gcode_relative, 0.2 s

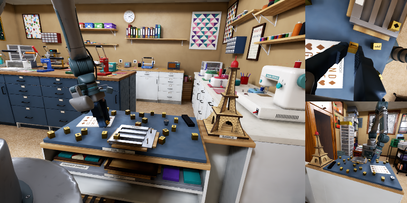R 493 155 47, 7 -28 -96, -97 -24 0, 21. Base. Camera 11 -259 340, 89 35 -30, 38 -92 3

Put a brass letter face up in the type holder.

G91 G1 X0.7 Y0.7 Z-1.1 A-10.0 B-2.8 C0.2 S0.0
